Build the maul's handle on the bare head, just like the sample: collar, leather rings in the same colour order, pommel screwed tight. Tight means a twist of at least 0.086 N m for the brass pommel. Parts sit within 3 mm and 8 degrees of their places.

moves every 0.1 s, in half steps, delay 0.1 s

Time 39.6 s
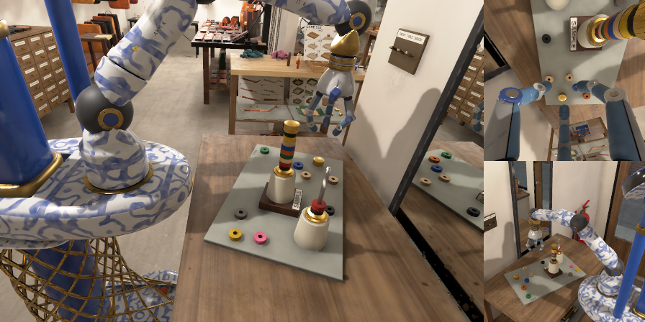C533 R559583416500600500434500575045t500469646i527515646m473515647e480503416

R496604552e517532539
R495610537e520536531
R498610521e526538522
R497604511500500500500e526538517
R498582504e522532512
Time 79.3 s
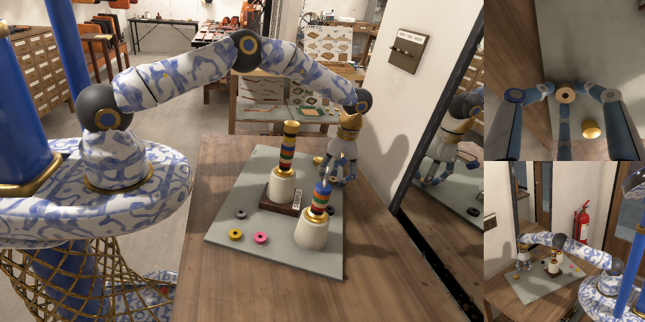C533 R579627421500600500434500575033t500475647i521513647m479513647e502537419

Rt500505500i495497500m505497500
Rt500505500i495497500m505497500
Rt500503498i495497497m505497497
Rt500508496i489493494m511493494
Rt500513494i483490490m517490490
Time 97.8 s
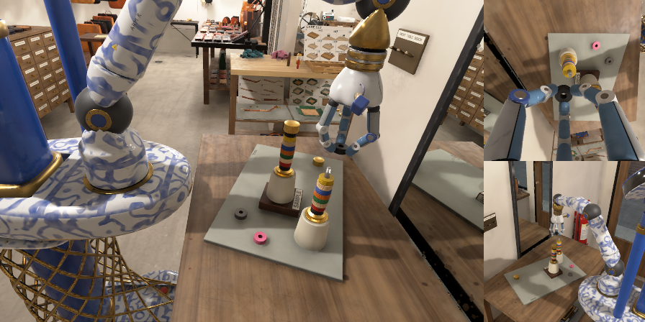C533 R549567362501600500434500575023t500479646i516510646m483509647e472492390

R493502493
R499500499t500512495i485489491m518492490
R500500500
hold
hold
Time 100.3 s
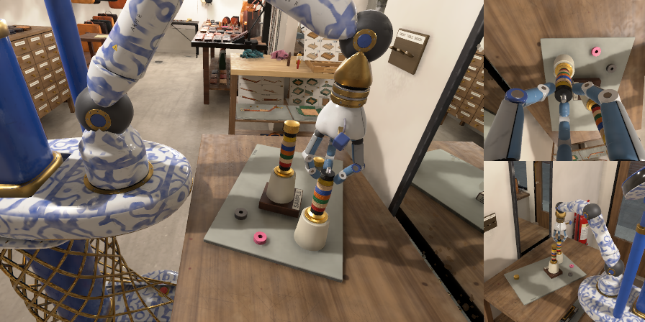C533 R547581361500600500434500575036t500474647i522513647m478513647e475493389

hold
R501496501t500498500i502501500m498501500
R507476510t500494500i506503500m495503500
R514460525i505503500m495503500
R530478557
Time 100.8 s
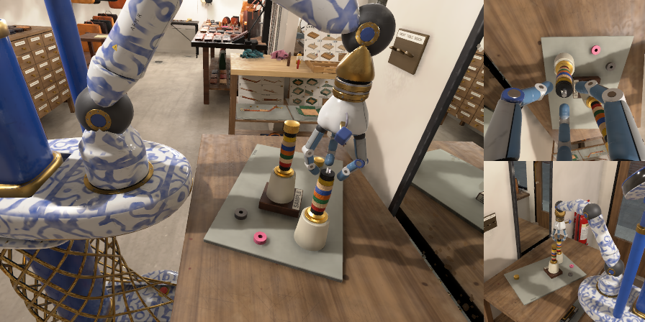C533 R549576364500600500434500575046t500469647i527515647m474515647e474493390

R545508589
R552528604e536528543
R547538608e537534547
R543544610500498500500e535536544
R540546610e535538544
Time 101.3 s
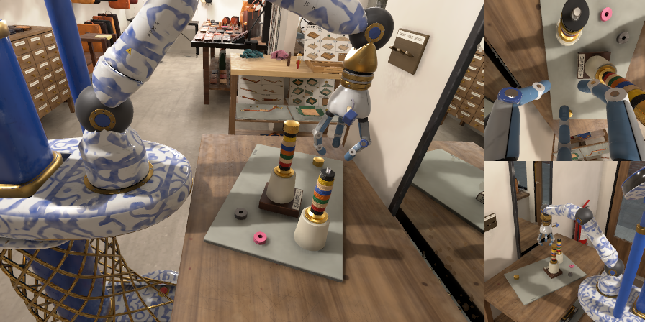C533 R562584394499600500434500575049t500467647i528516647m472516647e483501401

R537548607e532540544
R533552608e530544545
R529554606e529548547
R527556608
R523560606
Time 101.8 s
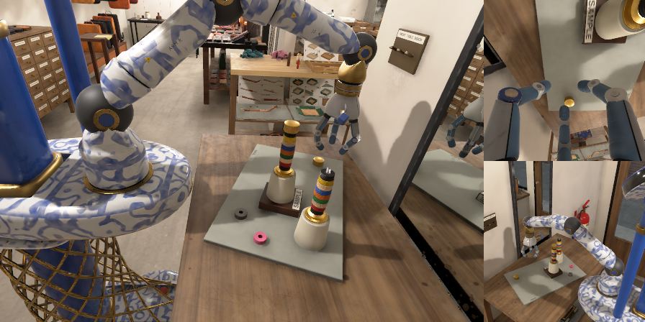C533 R570597421499600499434500575049t500467647i528516647m472516647e492514414

R519564604
R517568596
R511568584501498499500
R506560557
R503548530
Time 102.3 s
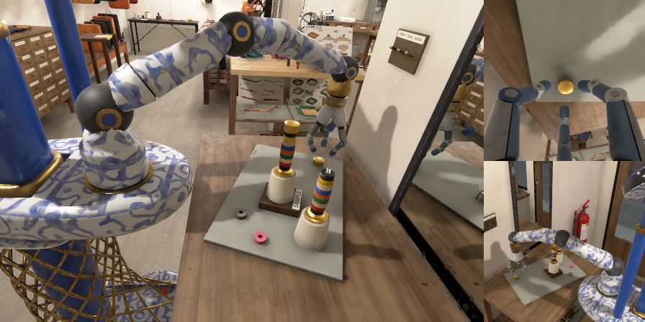C533 R573617445499600499433500574049t500467647i528516647m472516647e498531424

R501526513
R501508504
hold
hold
hold
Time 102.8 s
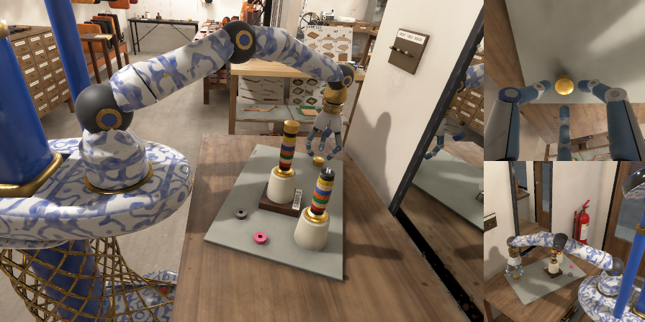C533 R574619446500600500433500574049t500467647i528516647m472516647e498533424

R500518500
R500534500
R501536499
R500526497t500503500i497498500m503498500
R499516499t500505500i495497500m505497500
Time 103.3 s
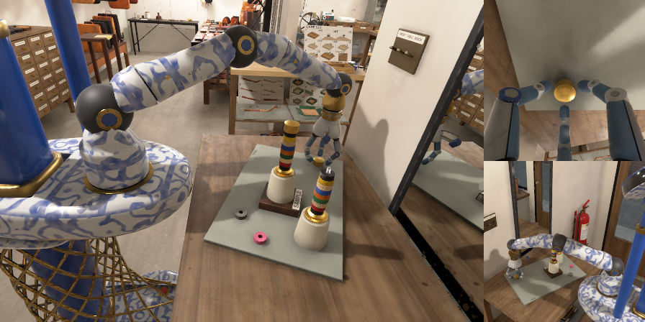C533 R574626446500600500433500574046t500469647i527516647m473515647e500536425

Rt500505500
Rt500505500i495497500m505497500
Rt500505500i495497500m505497500
Rt500505500i495497500m505497500
Rt500505500i499499500m501499500
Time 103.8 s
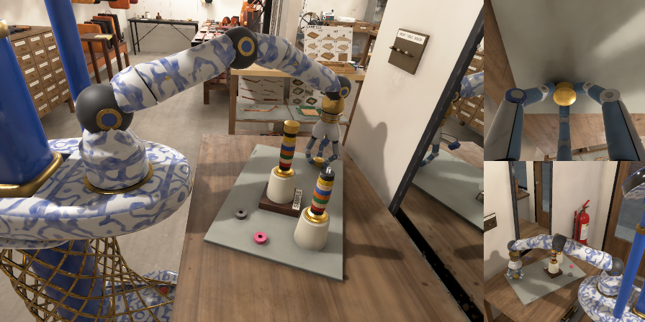C533 R574626446500600500433500574033t500476647i521512647m479512648e500536425

Rt500503499i496498498m505497498
Rt500507497i489494495m511494495
R500500500t500512494i483490491m517490491
R500496500t500513494i482490491m518489490
R500478500m518490491
R499454496e490478504
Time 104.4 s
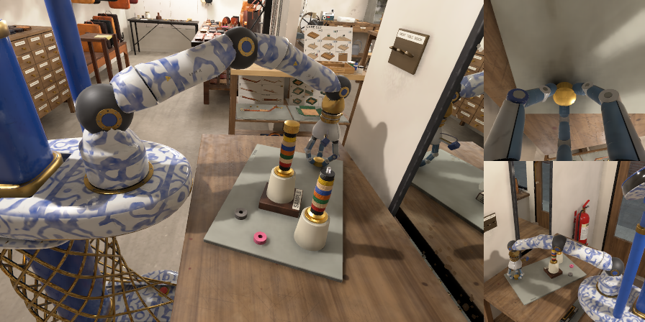C533 R574626446500600500433500574030t500478646i520512646m480511646e499535425

R495426483i484490492
R490406468
R483402445
R475406428
R473414417499498501500
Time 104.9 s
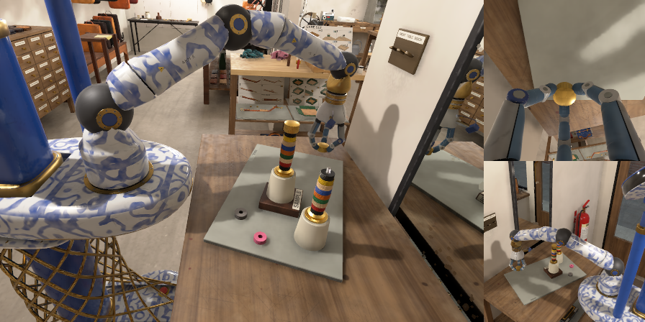C533 R571604437501600500433500574030t500478646i520511646m480511646e492518419

R471420408
R471426402499498501500
R469430401e464446457
R468434397e465454459
R467438395499498501500e467458457
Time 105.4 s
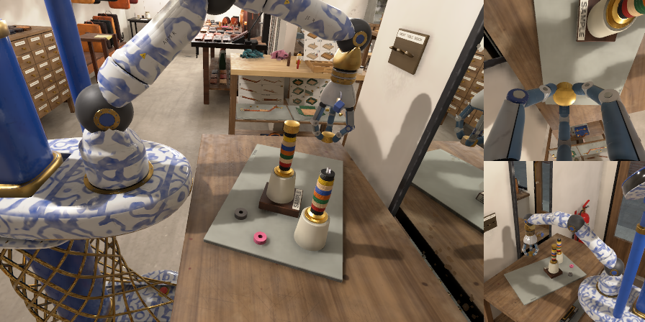C533 R563584412501600500432500573030t500478646i520511646m480511646e482502407

R467444392e468464456
R466446391501498501500e471468456
R467450389
R467454389499498501500
R468460394
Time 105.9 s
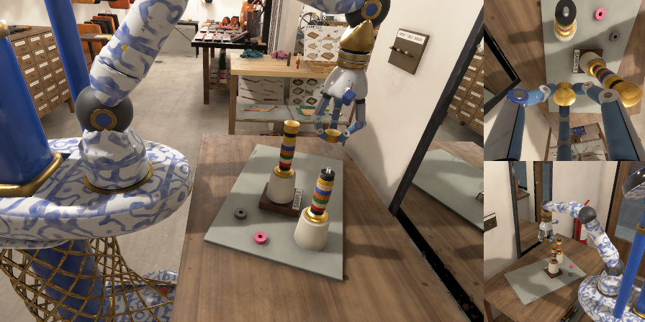C533 R554570383500600501431500572030t500478646i520511646m480511646e474493395

R468466402
R475476422
R483484445
R491492473
R496498490
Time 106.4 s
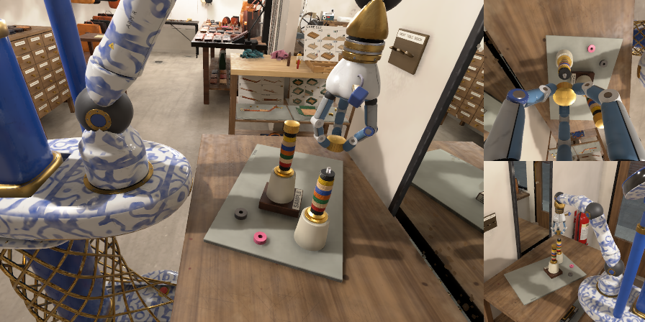C533 R548563361500600500430500572030t500478646i520511646m480511646e471491389

hold
hold
Ri483491492m518492492
hold
hold
R500518500
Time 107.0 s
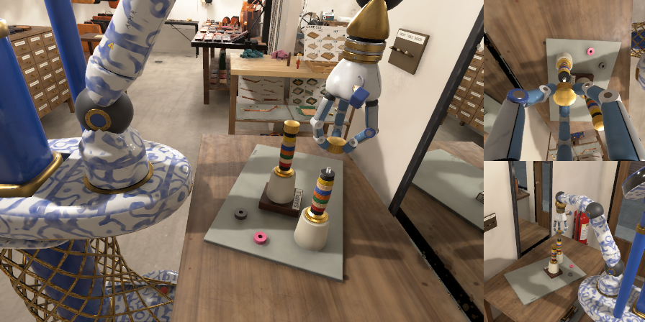C533 R548563361500600500430500572030t500478646i520512646m480512647e472491389

R501536501
R501546501
R500544500
R499534499
R499526501
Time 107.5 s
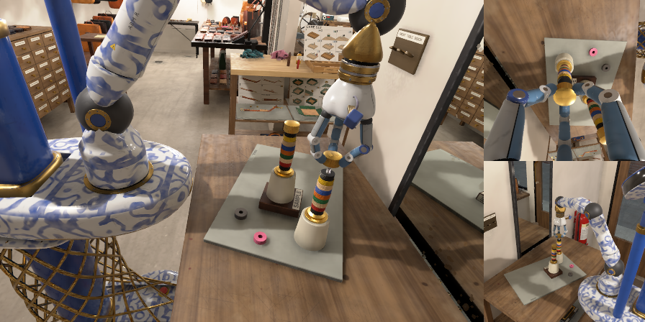C533 R548573361499600500430500572030t500478646i520512646m480512647e474492389

R499514501
hold
hold
R500502500500546500500e505504514
R500500500500594500500
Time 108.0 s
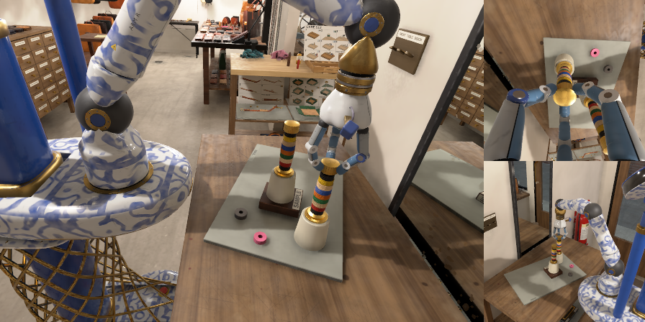C533 R548576361500600500441500580029t500478646i520512646m480512647e474493390

R500500500500612500500
R500502500500614500500
R500502500500612503500e513510526
R500502500500612503500
R503502500500612500500
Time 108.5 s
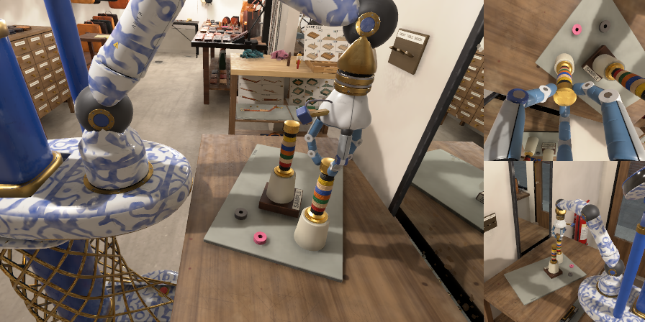C533 R548576361500600500541500591029t500478646i520512646m480512647e476494396

R501502499500614500500e512512525
R501502499500614503500
R503502500500612503500
R501502499500612500500e514516528
R500502500500612500500
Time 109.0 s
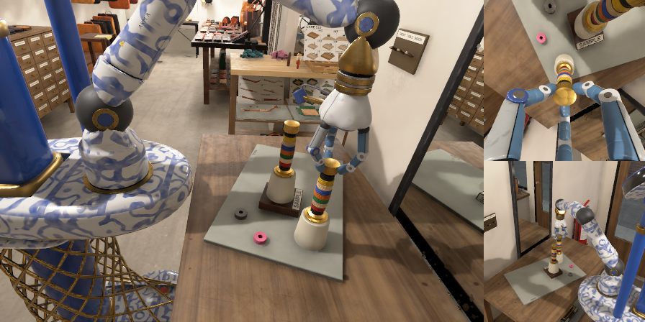C533 R548576361500600500600500509029t500478646i520511646m481512646e479498403

R503502500501612501500
R501502499501612501500e518524529
R501502499499614501500i482493492m516491492
R503502500499614501500
R501502499501612501500
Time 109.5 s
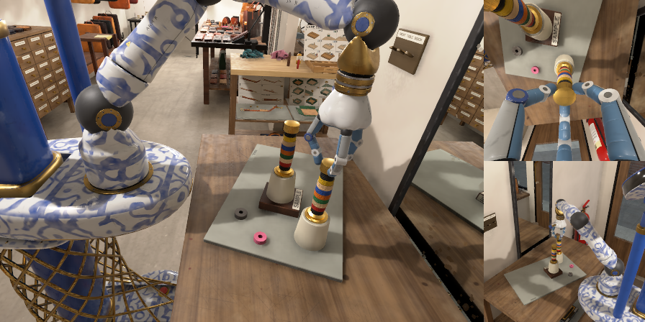C533 R548576362500600500557500418029t500478646i520512646m480511647e483503410

R500502497501612501500e521530527
R501502499500612503500
R501502499499614501500
R500502497500612500500e519532524
R500502497500614500500
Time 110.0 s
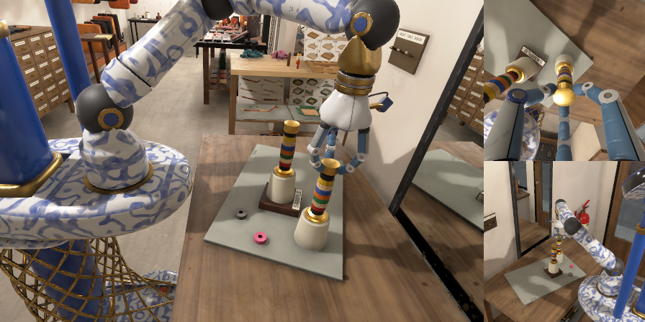C533 R548576361500600500465500406029t500478646i519512646m480511647e488511417

R501502499500612503500i484491493m518492492
R500502497501612501500
R500502497501612501500e520536517
R501504499501606501500t500510496i488493495m514494494
R501504499500570500500t500503499i496498499m505498499
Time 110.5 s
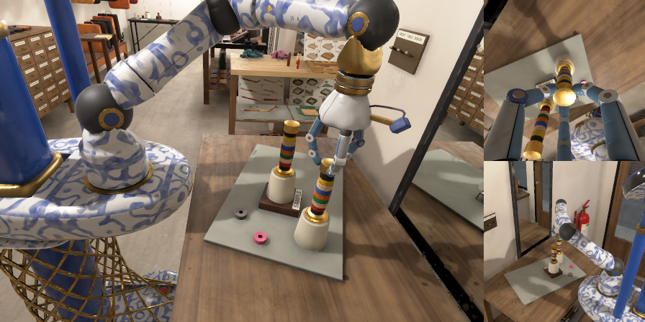C533 R548576362500600500401500484029t500478646i519512646m479511647e493519421

R499502499500530500500t500499500i501500500m499500500
Rt500498500i501500500
R501504499t500498500i502501500m499501500
R501502499500500500500t500498500m499501500
Rt500495500i505503500m496503500
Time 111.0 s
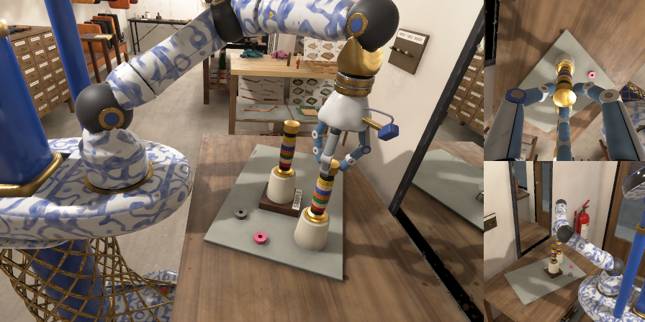C533 R548576361500600500400500507035t500475646i521513647m477513647e493520421

Rm496503499
Rt500496500i504502500m497502499
R500500500500492500500
R499500501500468500500
R499498501500438500500
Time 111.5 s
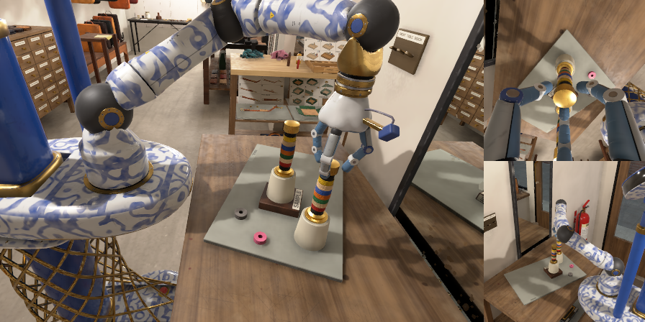C533 R548576361500600500400500501045t500470646i526516647m473516646e493519421

R499498499500410500500m501500500e488478489
R499498499499394499500
R500498500499388499500e482470486
R500498500501384499500
R500500500501386499500e484470479
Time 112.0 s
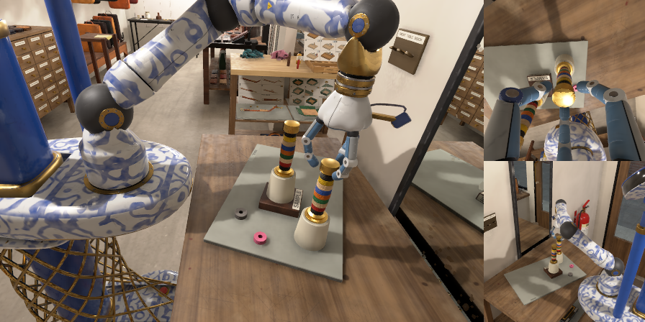C533 R548576361500600500447500415045t500470646i526516647m474516646e489512417

R500500500500386497500
R500500503499386499500
R500498500499384499500e483474478
R500498500500386500500
R500500500500386500500
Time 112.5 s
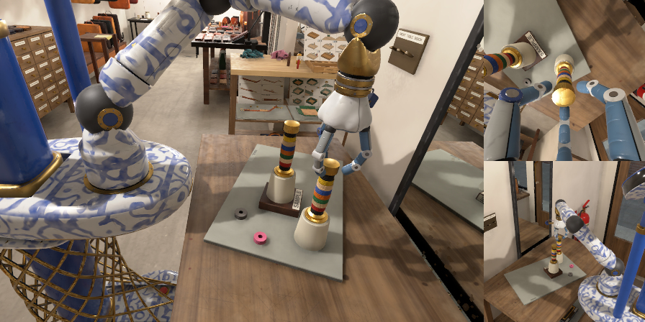C533 R548576361500600500540500408045t500470646i526516647m474516646e484504411

R500498500501386499500e484476474
R499498499501384499500
R500500500501386499500
R500500500500386497500e486482475
R500498500499386499500
